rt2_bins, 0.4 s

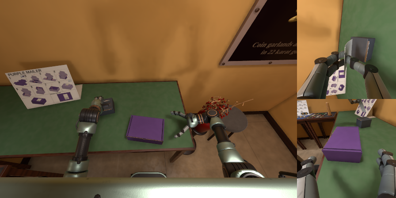R 447 -167 120, 0 91 -42, 100 0 0, 126, tips 0 -83 141, 12 82 142, -12 82 142. L 557 309 211, 77 18 -61, -60 -14 -79, 0, tips 0 5 144, 12 -8 146, -12 -8 146. Base. Head 0 53. Camera 129 1 816, 60 0 -80, 0 -100 0

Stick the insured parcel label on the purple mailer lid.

0 128 127 128 128 128 128 0 128 128 128 128 128 128 128 128 128 108 115 140 134 101 126 255 128 128 128 128 128 128 128 128 128 128 128 128 128 128
